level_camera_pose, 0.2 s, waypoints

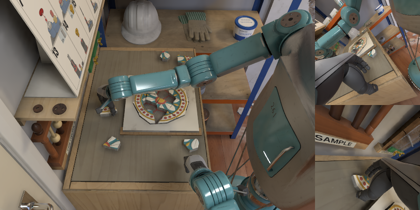R -182 802 620, 0 100 0, -58 0 82, 56, tips 15 10 125, 21 81 125, 4 81 126. L 121 755 310, 0 100 0, 22 0 -98, 50, tips 15 -14 125, 21 -79 126, 4 -79 125. Base. Camera 842, 1 79 62, 100 -1 0
R454700405500600500442500582056t500500500i500500500m500500500 L530689328500600500522500402050t500500500i500500500m500500500 B500500500

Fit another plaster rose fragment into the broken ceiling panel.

R454702405500600500442500581048t500504500i500495500m500495500 L530689327500600500522500402050i500499500
